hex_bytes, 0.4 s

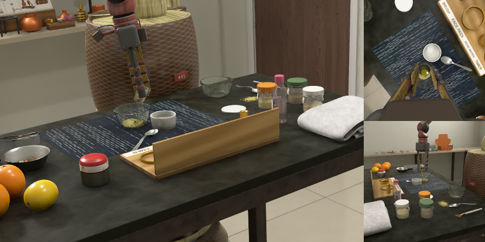R -139 433 1605, 14 99 0, 5 0 -100, 33. Camera 540, -2 32 95, 100 6 0

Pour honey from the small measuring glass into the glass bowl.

B9D702866804A257ECCA4
